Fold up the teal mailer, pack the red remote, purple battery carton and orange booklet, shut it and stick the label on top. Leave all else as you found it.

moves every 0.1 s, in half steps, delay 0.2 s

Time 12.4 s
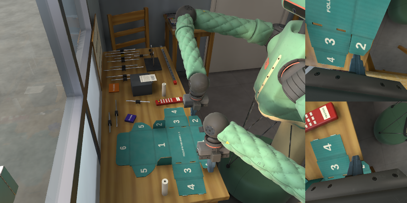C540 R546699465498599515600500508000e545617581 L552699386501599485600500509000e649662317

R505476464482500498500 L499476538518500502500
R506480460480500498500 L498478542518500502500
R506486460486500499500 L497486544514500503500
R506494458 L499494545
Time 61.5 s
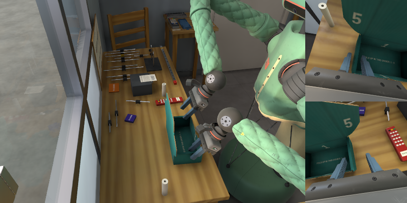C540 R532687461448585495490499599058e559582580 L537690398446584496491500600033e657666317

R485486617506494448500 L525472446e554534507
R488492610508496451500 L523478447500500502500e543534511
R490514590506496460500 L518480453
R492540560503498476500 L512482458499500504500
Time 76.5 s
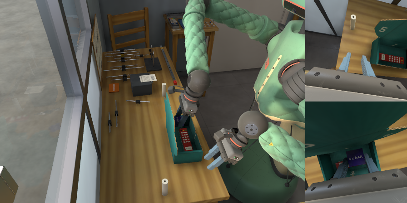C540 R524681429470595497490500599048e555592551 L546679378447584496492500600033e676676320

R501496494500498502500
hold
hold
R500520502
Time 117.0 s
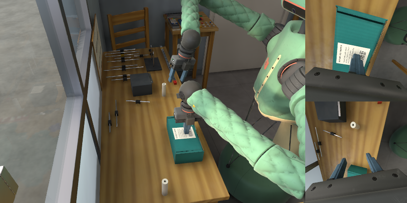C540 R525666490474597497587525542060e561593614 L532690426500600500599500512000e608639325

L532496504499500504500
L522506504
L510512502
L502508502
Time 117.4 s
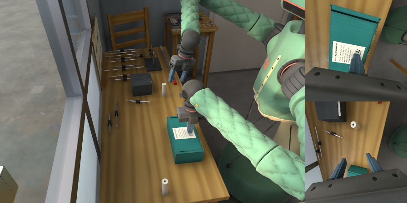C540 R525666490474597497587525542060e561593614 L538689426500600500599500512000e611641324

L502504502500500500500
hold
hold
hold
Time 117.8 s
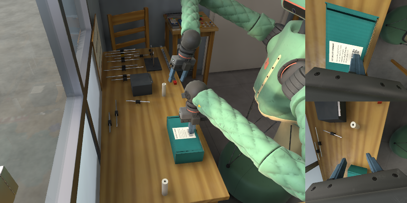C540 R525666490474597497587525542060e561593614 L538690426499600500599501512000e611641324

L503470496
L507440485500498500540
L516436452500490508540
L525446417501484515540
L530456398501482516533
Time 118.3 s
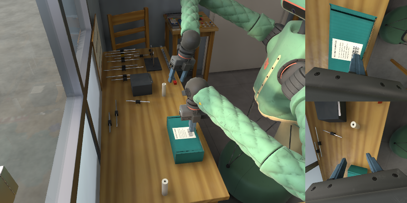C540 R524666490474597497587525542060e561593614 L538682424499600500599501513016e616642322

Re493508493 L529464394501480516500e608560479
L527466395499480516500e603562486
L526468399499482514500e591564494
L526470407500484512500e582554498
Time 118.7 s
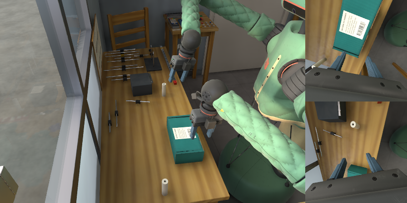C540 R525666490474597497587525542060e561593614 L545673398484599500595515529060e642655317

L523472415500484512500e573546500
L519476432498488510500e553534502
L516482448498490508500
L510488471
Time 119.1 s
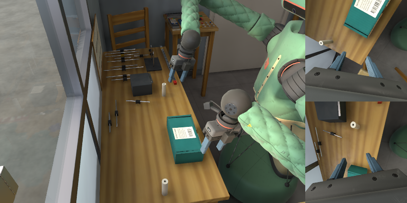C540 R525666490474597497587525542060e561593615 L549668381477597499589522539060e658666317

L504492493500498502500
hold
hold
hold
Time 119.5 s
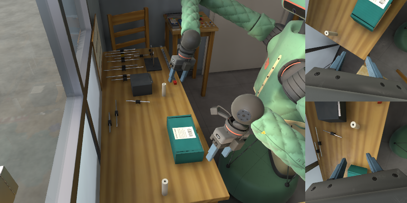C540 R525666490474597497587525542060e561593615 L551666375474597497587525542060e661668317

hold
hold
hold
hold
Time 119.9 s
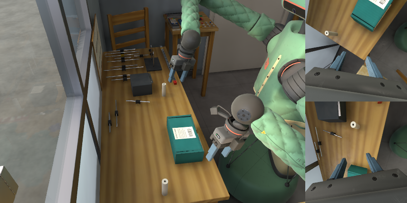C540 R525666490474597497587525542060e561593615 L551666375474597497587525542060e661668317

hold
hold
hold
hold
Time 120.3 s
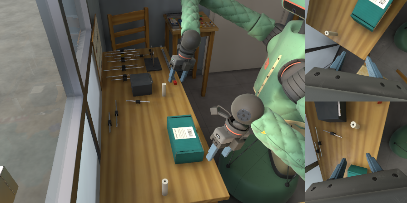C540 R525666490474597497587525542060e561593615 L551666375474597497587525542060e661668317

done
